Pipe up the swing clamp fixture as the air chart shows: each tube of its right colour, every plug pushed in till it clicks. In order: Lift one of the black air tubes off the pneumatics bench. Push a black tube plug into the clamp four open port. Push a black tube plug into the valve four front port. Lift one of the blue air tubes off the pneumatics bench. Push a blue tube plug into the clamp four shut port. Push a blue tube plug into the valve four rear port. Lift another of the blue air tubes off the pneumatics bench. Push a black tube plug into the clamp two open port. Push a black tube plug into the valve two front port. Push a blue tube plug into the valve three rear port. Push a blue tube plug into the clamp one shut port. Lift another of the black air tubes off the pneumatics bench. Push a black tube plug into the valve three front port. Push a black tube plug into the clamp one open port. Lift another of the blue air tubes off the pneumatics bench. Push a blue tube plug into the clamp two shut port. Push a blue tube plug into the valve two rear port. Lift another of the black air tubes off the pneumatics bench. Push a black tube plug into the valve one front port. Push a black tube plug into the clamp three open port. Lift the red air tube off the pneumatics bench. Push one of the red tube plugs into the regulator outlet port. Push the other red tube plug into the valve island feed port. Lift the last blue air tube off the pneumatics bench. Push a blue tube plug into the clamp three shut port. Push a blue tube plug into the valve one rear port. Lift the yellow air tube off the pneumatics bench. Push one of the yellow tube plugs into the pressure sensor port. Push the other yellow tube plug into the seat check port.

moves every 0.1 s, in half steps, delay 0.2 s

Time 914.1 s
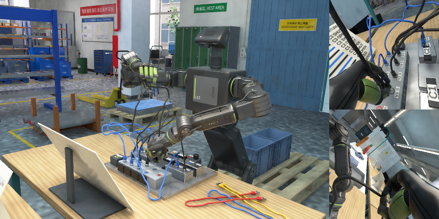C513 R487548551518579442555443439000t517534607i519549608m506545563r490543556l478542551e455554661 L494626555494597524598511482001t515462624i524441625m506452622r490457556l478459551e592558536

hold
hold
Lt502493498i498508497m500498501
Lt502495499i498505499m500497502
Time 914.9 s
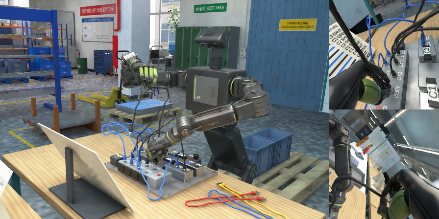C513 R487548551518579442555443439000t517534607i519549608m506545563r490543556l478542551e455554661 L494626555494597524598511482004t515463624i524439626m506450623r490457556l478459551e592558536

Lr500500499l500500499
R501498503
hold
hold
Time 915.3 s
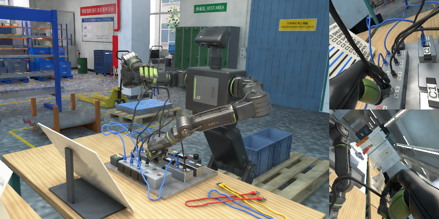C513 R487548551518579442555443439000t517534607i519549608m506545563r490543556l478542551e455554661 L494626555494597524598511482003t515463624i524440625m506451623r490457556l478459551e592558536

hold
hold
hold
hold
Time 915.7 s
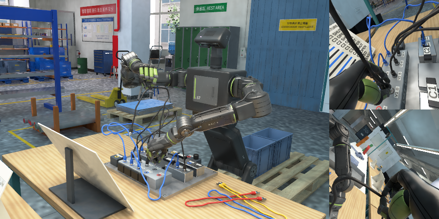C513 R487548551518579442555443439000t517534607i519549608m506545563r490543556l478542551e455554661 L494626555494597524598511482003t515463624i524440625m506451623r490457556l478459551e592558536

hold
hold
hold
hold
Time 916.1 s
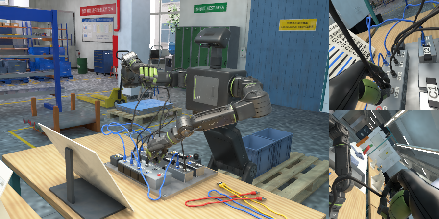C513 R487548551518579442555443439000t517534607i519549608m506545563r490543556l478542551e455554661 L494626555494597524598511482003t515463624i524440625m506451623r490457556l478459551e592558536

hold
hold
hold
R497502501 L496502500497500492500
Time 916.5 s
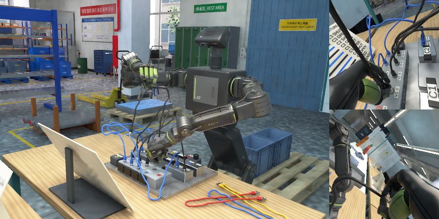C513 R487548551518579442555443439000t517534607i519549608m506545563r490543556l478542551e455554661 L494626555494597524598511482003t515463624i524440625m506451623r490457556l478459551e592558536

R494508500 L492508499493500484500
R494508500e503500499 L494506500494500487500
R497506503 L497504501
R500504504 L501504503
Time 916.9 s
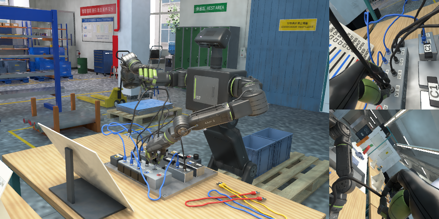C513 R486549551518579442555443439000t517534607i519549608m506545563r490543556l478542551e455554661 L493628554501598521598503481003t515463624i524440625m506451623r490457556l478459551e588557536

R505504504 L503504503
R503504503 L501506503
R501504503 L501506503
R499502502 Lt502492498i498508498m500501499
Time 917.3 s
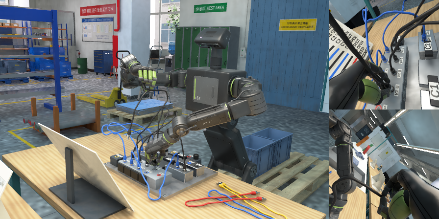C513 R486551551518579442555443439000t517534607i519549608m506545563r490543556l478542551e454555661 L493629554501598520598503482003t515463624i524440625m506451623r490457556l478459551e587557537

Lt502491497m500502499
Lt503489497i498509497m500502499
Li498510497m500500501
Lt503490497
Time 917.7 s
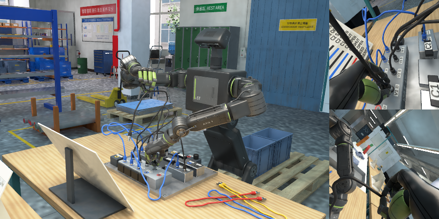C513 R486551551518579442555443439000t517534607i519549608m506545563r490543556l478542551e454555661 L493629555501598520598503482002t515463624i524440626m506452622r490457556l478459551e587558537

Lt503491498i498509497m500499501
Lt502493498i499508497
Lt502494498i499507497m500499500
Lt502495499i499506498m500497501r500500501l501500501
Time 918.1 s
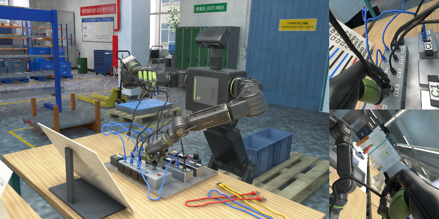C513 R486551551518579442555443439000t517534607i519549608m506545563r490543556l478542551e454555661 L493629554501598521598503482002t515463624i524440626m506452623r490457556l478459551e587558537

Lt501496499i499505499r500500502l501500502
Lt502494498i498507498m500499500
Lm500501499
Li499507498
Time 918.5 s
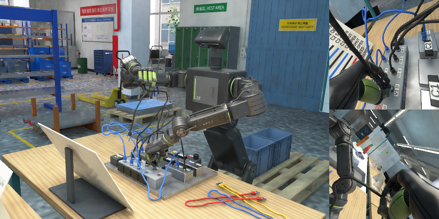C513 R486551551518579442555443439000t517534607i519549608m506545563r490543556l478542551e454555661 L493629554501598520598503482004t515463624i524440626m506450623r490457558l478459552e587558537

Lt502493498r500500499l500500499
Lt502489497i499509497m500503499
Lt502488497m500501500
Lt502489497r499499499
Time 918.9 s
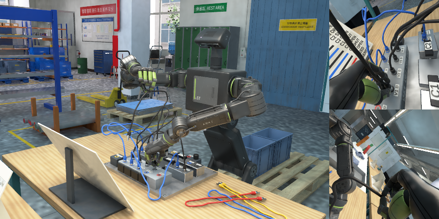C513 R486551551518579442555443439000t517534607i519549608m506545563r490543556l478542551e454555661 L493629555501598521598503482002t515463624i524440626m506452622r490458557l478459552e587558537

Lt503491497i498508497
R501500503t501510495i502490493 L501502503t503494498i498507498m500499501
Rt501511494 L501504503t503495499m500498501
R501502503 L501506503t502496499i498506498r500501500
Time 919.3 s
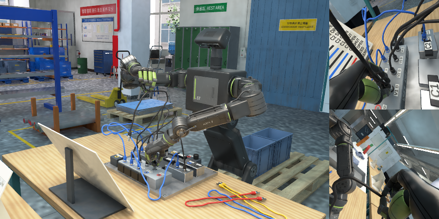C513 R486552551518579442555443439000t517534607i520549608m506545563r490543556l478542551e454555661 L493629554501598521598503482002t515462624i524440626m506451623r489457557l478459551e587558537

R501502503 L504506501r500501501
R501502503 Lt501496499i499505499m501498501l501500501
L501496503t501497499i500504499r500500502
L501494503t501498499i500502499m500499500r500500501l500500501
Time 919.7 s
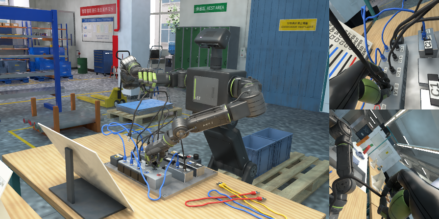C513 R486552551518579442555443439000t517534607i520549608m506545563r490543556l478542551e454556661 L493630554501598521598502482005t515464625i524440626m506449624r490458557l478459552e587558537

L501494503t500501500i499500500m499501500r500500499l500500499
Lt500502500i499498500m499499500
Lt500504500i500496500m500496500l500500499
Lt500505500i500495499m500491500r500500502l500501501
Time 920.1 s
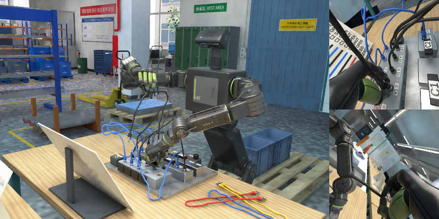C513 R486553551518579442555443439000t517534607i520549608m506545563r490543556l478542551e454556661 L493630554501598520598502482008t515466625i523438626m505448624r490458557l478459552e587558537

Li500497500m501491501r500501504l501502503
R501500503 Lt500502500i500501500r500501503l501502505
Lm500497501r500503504l500500504
L500498504m500498501r500502504l500500502e493494502
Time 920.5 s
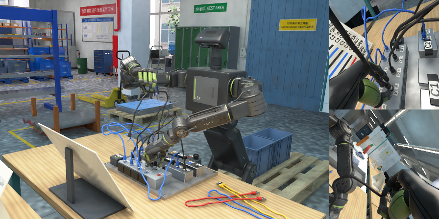C513 R486553551518579442555443439000t517534607i520549608m506545563r490543556l478542551e454556661 L493630554501598520598502482018t515470624i523435626m506439625r490459561l478461555e587558536

L502496507t500498500i500502500m500500501r500500505l501500504
L502494507t500494500i500505500m500505500
R500498504 Li500505500
L503498503t500495500i500506500m500505500
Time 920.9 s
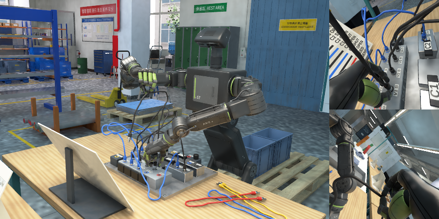C513 R486553551518579442555443439000t517534607i520549608m506545563r490543556l478542551e454556661 L493630555501598520598502481012t515466625i524439626m506441626r490460566l479461560e587557537

Lt501496498i500503499m500502499l500500499
L501498503t501489496i499505498m500504498r500500497l500500497
Lt502484494i498508497m500506497
Li498508497m500506497r500500497l501500497
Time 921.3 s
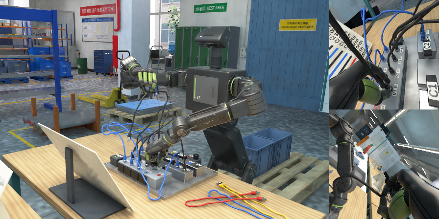C513 R486553551518579442555443439000t517534607i520549608m506545563r490543556l478542551e454556662 L493630555501598520598502482008t515464624i524440626m506443625r490460565l479461559e587557537

Lt502490497m500505498r500500497l501499498
R503498503 L503500503l501499498
L503502503r500500497l500500498
Li499507498l500500498
